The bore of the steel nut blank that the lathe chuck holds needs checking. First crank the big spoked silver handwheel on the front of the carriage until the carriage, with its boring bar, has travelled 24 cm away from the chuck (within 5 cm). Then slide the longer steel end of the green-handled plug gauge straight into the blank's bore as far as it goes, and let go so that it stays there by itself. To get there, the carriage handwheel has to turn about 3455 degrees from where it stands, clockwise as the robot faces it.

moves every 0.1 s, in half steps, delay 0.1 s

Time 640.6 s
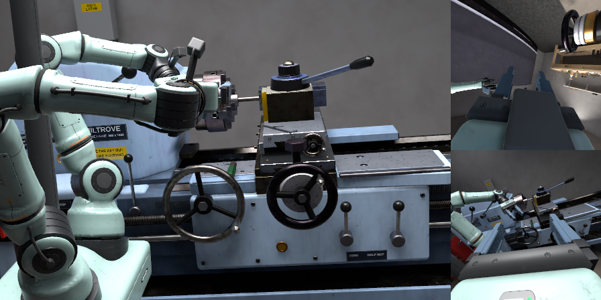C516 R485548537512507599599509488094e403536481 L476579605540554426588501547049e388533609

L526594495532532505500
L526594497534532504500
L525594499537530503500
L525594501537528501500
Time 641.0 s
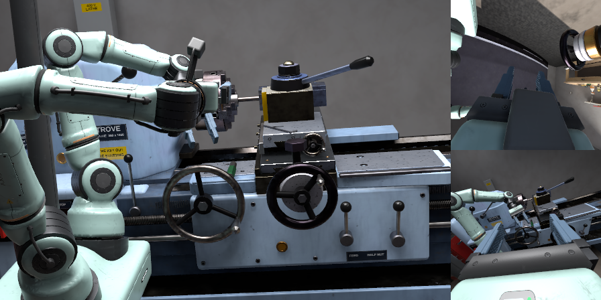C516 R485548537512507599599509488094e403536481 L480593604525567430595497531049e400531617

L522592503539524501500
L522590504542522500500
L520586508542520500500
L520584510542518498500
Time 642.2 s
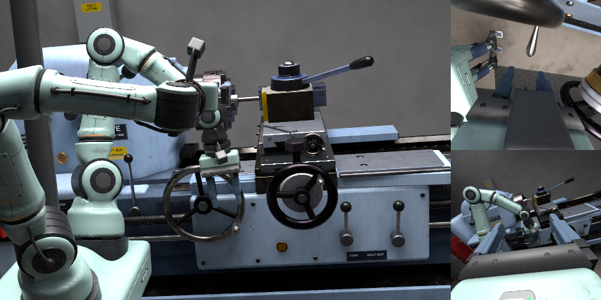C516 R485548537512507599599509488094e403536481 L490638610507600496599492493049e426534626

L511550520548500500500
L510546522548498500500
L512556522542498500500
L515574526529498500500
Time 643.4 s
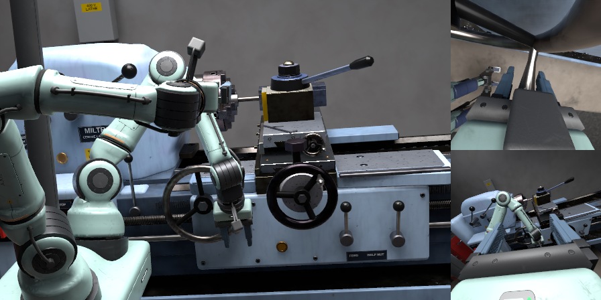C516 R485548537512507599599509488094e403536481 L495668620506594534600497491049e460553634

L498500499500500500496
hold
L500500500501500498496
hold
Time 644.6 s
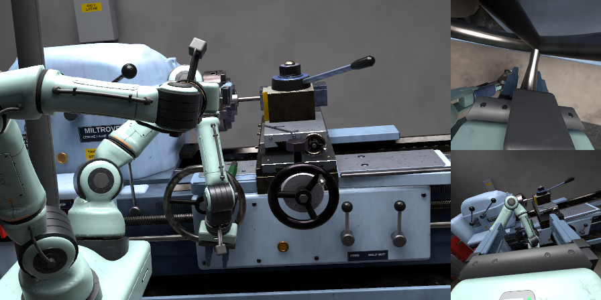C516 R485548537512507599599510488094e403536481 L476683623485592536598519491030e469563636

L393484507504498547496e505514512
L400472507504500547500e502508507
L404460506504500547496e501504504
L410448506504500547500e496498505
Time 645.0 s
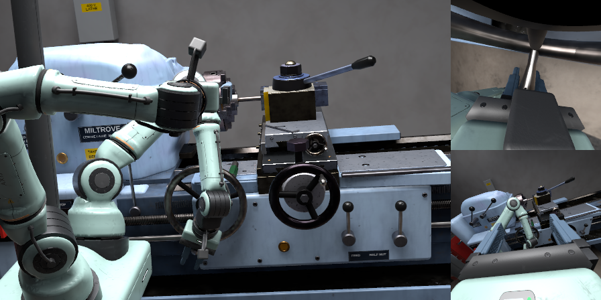C516 R485548537512507599599509488094e403536481 L461682624462585538590543492028e471567638

L415436506504500547500
L422418503504500547500
L428400503505500545500
L448380501504500535500
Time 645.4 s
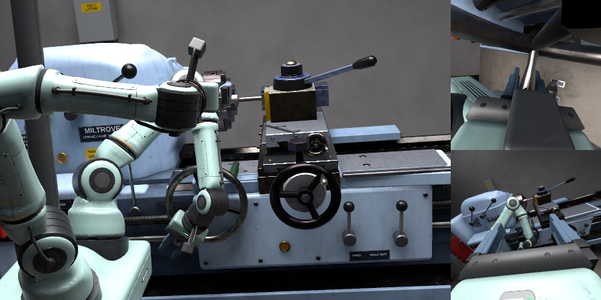C516 R485548537512507599599509488094e403536481 L445670626438567540571570493028e470566639

L473366498502500520500
L509368492499500498500
L541378487499500477500
L563400486496500463500
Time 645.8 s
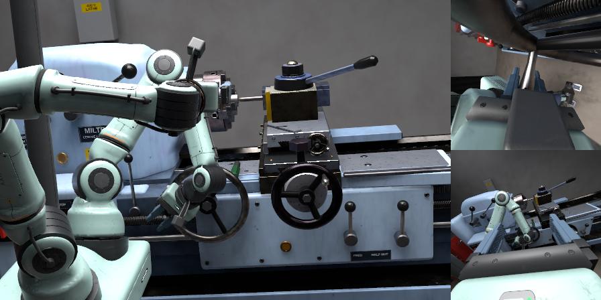C516 R485548537512507599599509488094e403536481 L441648626432561541564576494028e459552636

L576418485497500455500
L582436485496500451500
L586446484496500451500
L591456484497500449500
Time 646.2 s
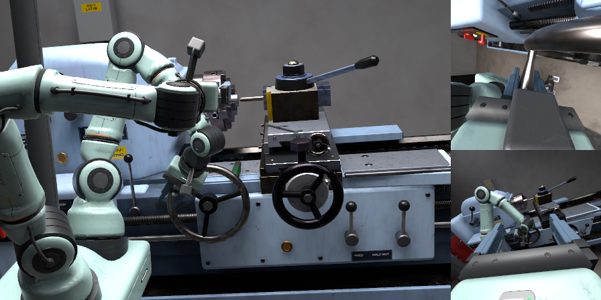C516 R484548537512507599599509488094e403536481 L452635624449577539582557493028e438538629

L597464483495500448500
L603474485497500449500
L609484485497500449500
L617502485497500449500
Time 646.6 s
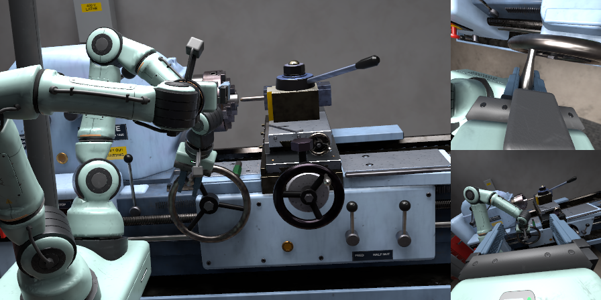C516 R484548537512507599599509488094e403536481 L467629622473589537594532492028e427534626

L626520486494500450500
L629546487495502455500
L627570488496502459500
L614596491497502468500e605548532
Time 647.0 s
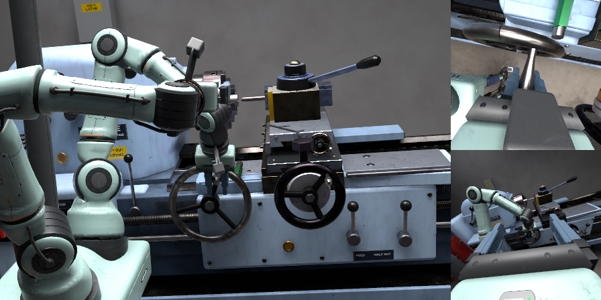C516 R484548537512507599599509488094e403536481 L487632620498594535600505492028e430535626

L592616494496500478500
L563632498496500486500
L535642500
L501646504
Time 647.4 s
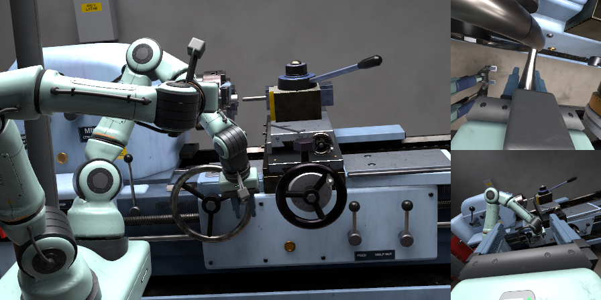C516 R485548537512507599599509488094e403536481 L502650619510593534599492491029e449544631

L469644507499500504500
L432630511499498510500e567572520
L402612512501498517500
L378586515502498528500
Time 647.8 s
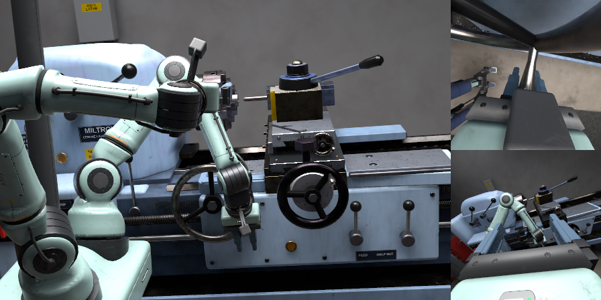C516 R485548537512507599599510488094e403536481 L498674620507594534599496490029e464557634

L364556515502500534500
L364526513502500542500
L371504511503500545500
L383482508504498547500
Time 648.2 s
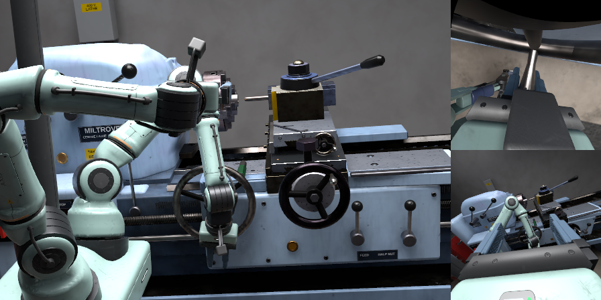C516 R485548537512507599599509488094e403536481 L480683623490593536598515491028e469564636

L391466507504498547500e493498508
L398450507504500547500
L405436505503500547500
L413412505505500545500
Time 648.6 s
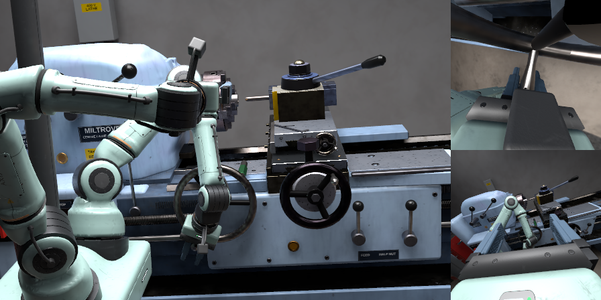C516 R485548537512507599599509488094e403536481 L459677625461584538589545492028e468563638

L426390503504498541500
L454372499502500528500
L485366495501500511500
L524370490499500489500
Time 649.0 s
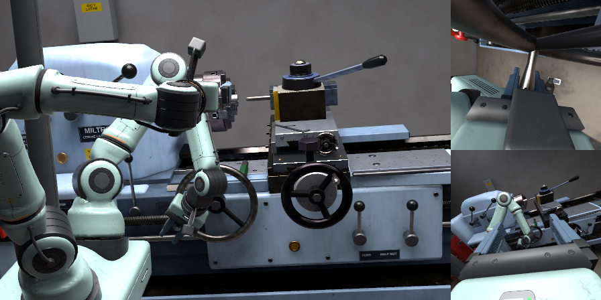C516 R485548537512507599599509488094e403536481 L448658625444572540577564493028e461555636

L552382487498500472500
L574400485496500459500
L586416484497500453500
L594432485496500451500
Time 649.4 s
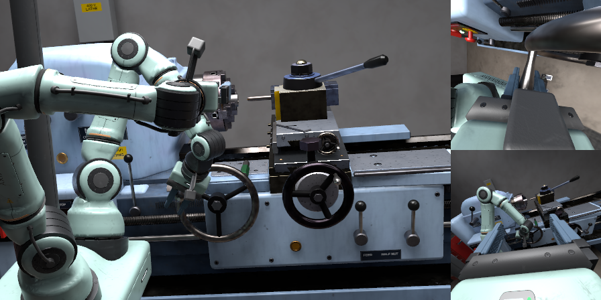C516 R484548537512507599599509488094e403536481 L454641624452579538584554492028e440539630

L599446482497500449500
L608458482497500449500
L614472482497500449500
L629492483497500449500
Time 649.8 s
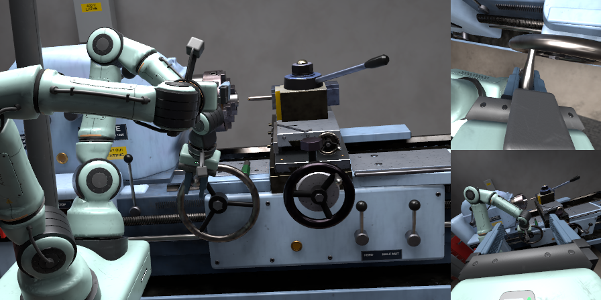C516 R484548537512507599599509488094e403536481 L471630622480591536597525492028e428534626

L641512484496500451500
L644544485494502456500
L635568489496502465500
L617594492495502474500e613556534
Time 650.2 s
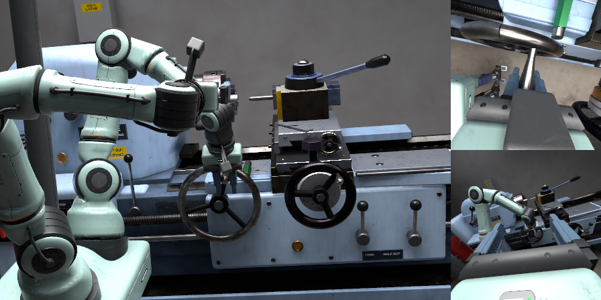C516 R484548537512507599599509488094e403536481 L493632620505594534600498491028e432535627

L595614495498500480500
L568632498498500485500
L539644501
L503648503497500497500
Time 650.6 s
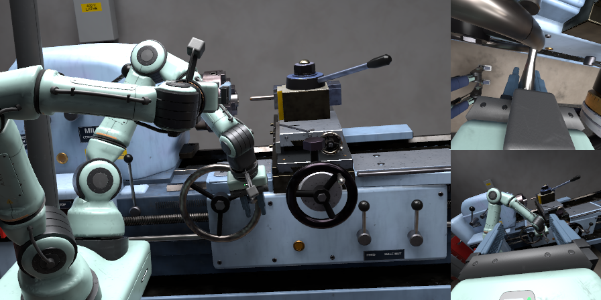C516 R484548537512507599599509488094e403536481 L508647619514593534599488491029e451545632

L470646508497498503500
L436634510499498510500
L408618514500498515506e547562518
L393588514501500517500e530546519
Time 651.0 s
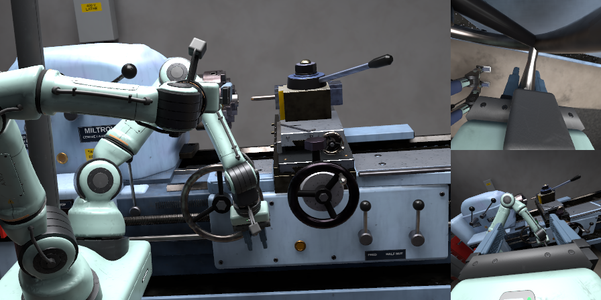C516 R485548537512507599599510488094e403536481 L505673620511593534599491491029e466558634

L394560512501500517500
L423534506500500513506
hold
L484508499
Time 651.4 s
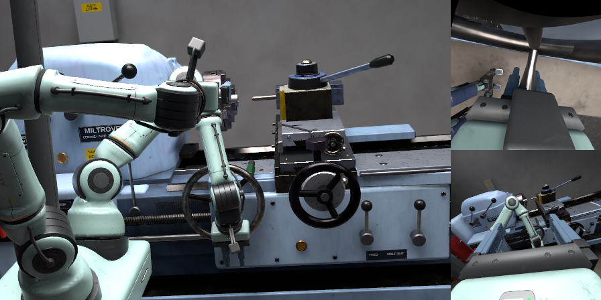C516 R485548537512507599599509488094e403536481 L490683622502594535600501491028e470564636

hold
hold
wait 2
L455504503500498513500
L415502506500498527500
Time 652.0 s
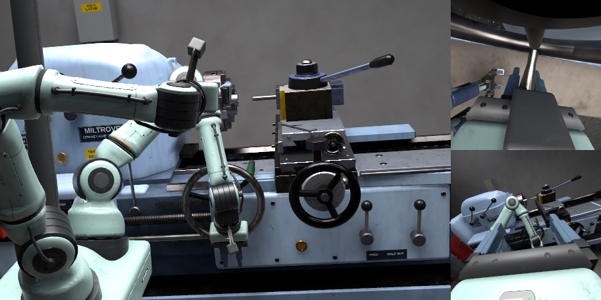C516 R485548537512507599599509488094e403536481 L490683622502594535600502491028e470564636

L383488508503498539500
L378472509504500543500
L384450509504500547500
L393430507504500547500
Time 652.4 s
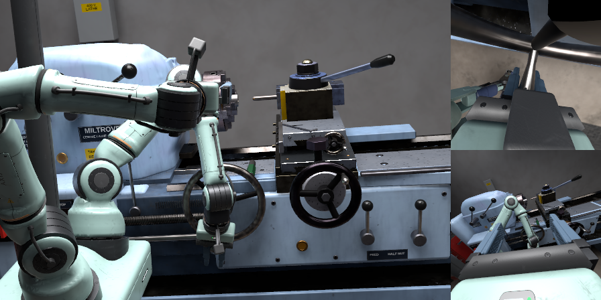C516 R485548537512507599599509488094e403536481 L474681623483592536597521491028e468563637

L409404504504500543500e448448501
L429384501502500536500
L459370498
L494364494501500504500
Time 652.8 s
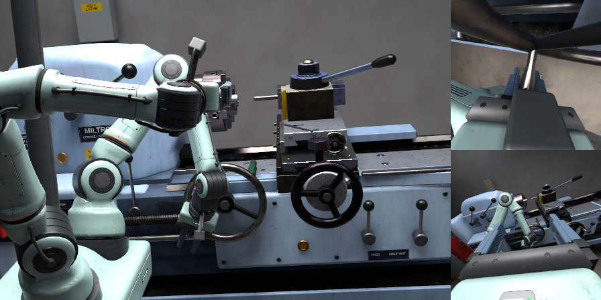C516 R485548537512507599599509488094e403536481 L458666624460583538588546492028e460554637

L531370488498500485500
L560378487497500470500
L582396483496498459500
L599412482496500453500
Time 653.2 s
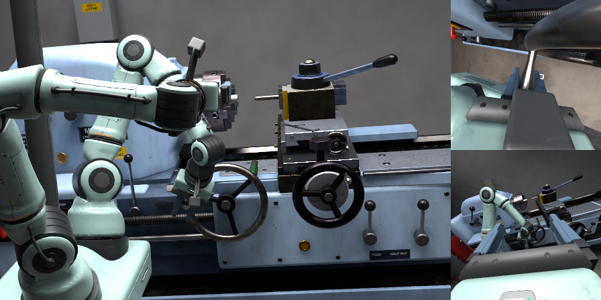C516 R485548537512507599599509488094e403536481 L460644624463585538590543492028e440539630

L610430481496500451500
L620446482497500449500
L637468483496500451500
L649492483496500453500
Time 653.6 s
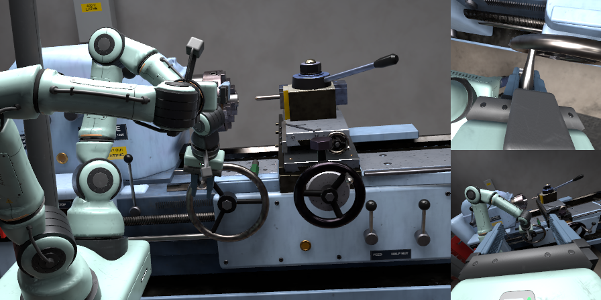C516 R484548537512507599599509488094e403536481 L476631621487592536598517491028e428534626

L653526484496500459500
L644556487496500465500
L626586490496502472500
L607608493498502479500e615568528
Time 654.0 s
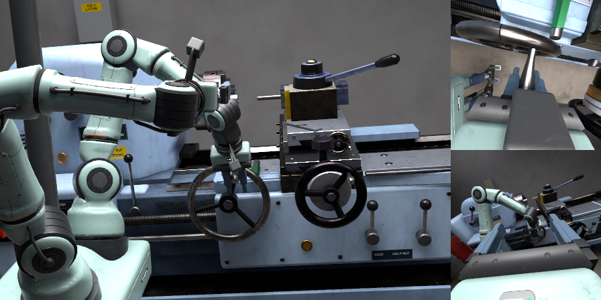C516 R484548537512507599599509488094e403536481 L500632619509594534599493491028e438538628

L580626497498500485500
L552642499497500489500
L518648503497500495500
L488650507498500501500
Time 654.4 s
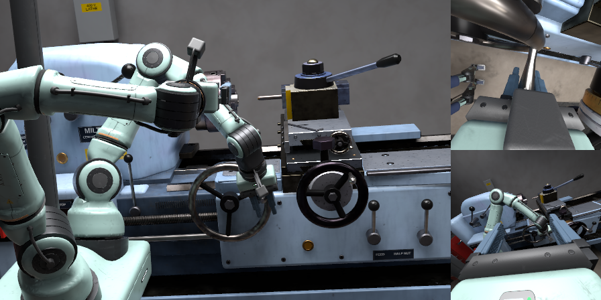C516 R485548537512507599599509488094e403536481 L516650618519592534598483491029e456549632

L449642510500498508500e564572515
L417630512500498513500
L387604514499498516500
L364576515500498521500
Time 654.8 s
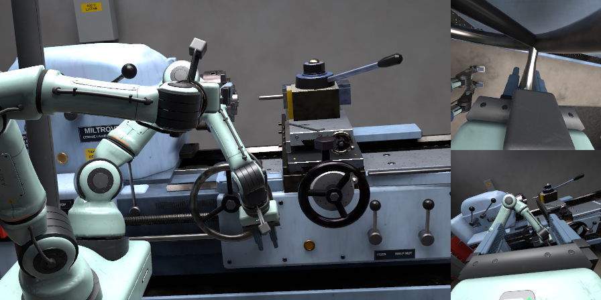C516 R485548537512507599599510488094e403536481 L512674619515593534599488490029e469561634

L352540514502498528500
L346508512504500537500
L353474510502500540500
L364448509503500545500e458458508
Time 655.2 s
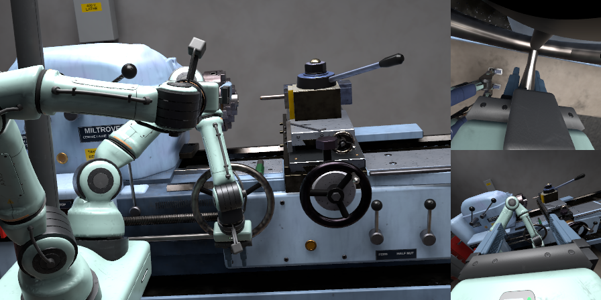C516 R485548537512507599599509488094e403536481 L489683622500594535600503491028e470564636

L383418508504498543500e443442502
L403394504502500540500e426428496
L435376501501498530500
L468366496
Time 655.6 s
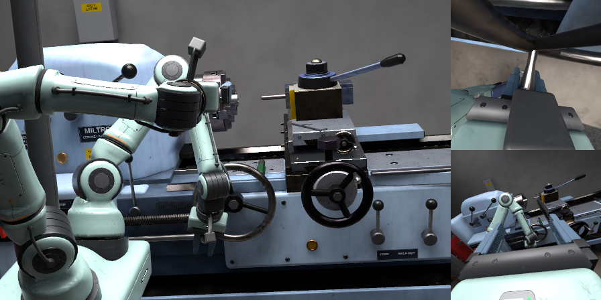C516 R485548537512507599599509488094e403536481 L470673623479591537596526491028e461555636

L507364492499500498500
L539368489499500483500
L571380486497500468500
L595392483496500459500
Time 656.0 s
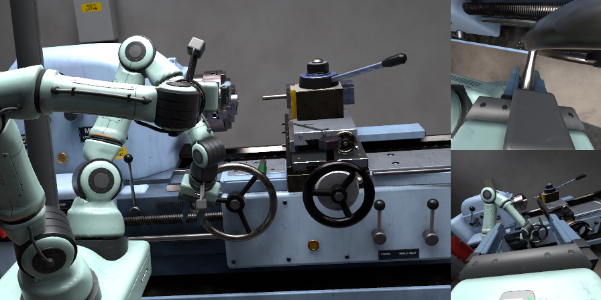C516 R484548537512507599599509488094e403536481 L466648623472589537594533491028e441540631

L618410482496500453500
L635430480496500451500
L650460481495500455500
L658490481496500459500
